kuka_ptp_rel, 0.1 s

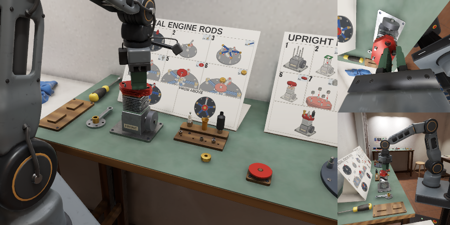R joints -23 10 107 0 63 -127, 431 160 161, 0 0 -100, -50 -87 0, 15. Torso joints 462. Base. Camera -5 -469 488, 57 66 -48, 76 -65 2

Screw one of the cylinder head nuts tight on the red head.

PTP_REL {A1 -0.17, A2 -0.02, A3 -0.02, A4 -0.23, A5 0.12, A6 -0.06}
GRIP(9.0)
